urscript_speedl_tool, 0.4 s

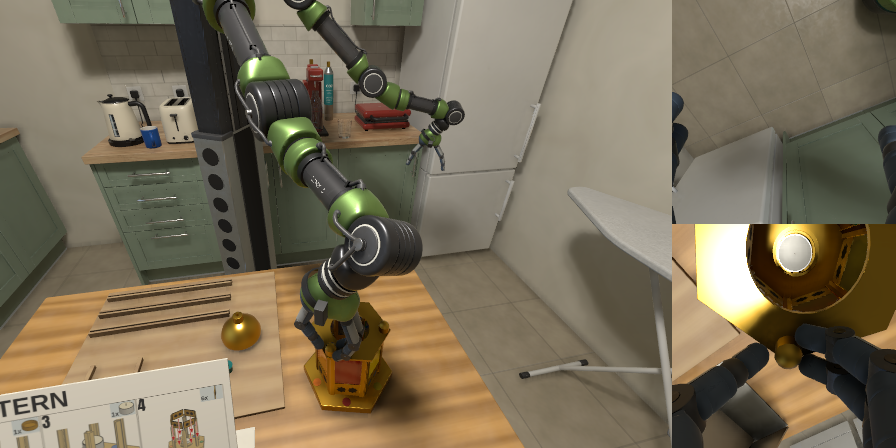R -7 462 340, 0 100 0, 95 0 -31, 18, tips 0 -19 145, 12 16 146, -12 17 146. L 395 530 1305, 0 100 0, -95 0 31, 126, tips 0 75 145, 12 -74 147, -12 -74 147. Base. Camera 1484, 1 54 84, 100 -1 0

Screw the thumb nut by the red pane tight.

speedl(in_tool([-0.004, 0.000, 0.001, -0.01, 0.01, -1.92]), a=5) # right
rq_move(211) # right
set_thumb([0.000, -0.004, 0.002]) # right
set_index([0.000, 0.003, 0.003]) # right
set_middle([0.000, 0.002, 0.003]) # right
speedl(in_tool([0.000, 0.000, 0.000, 0.00, 0.00, 0.00]), a=5) # left
rq_move(0) # left
set_thumb([0.000, 0.000, 0.000]) # left
set_index([0.000, 0.000, 0.000]) # left
set_middle([0.000, 0.000, 0.000]) # left
set_base([0.000, 0.000, 0.000])
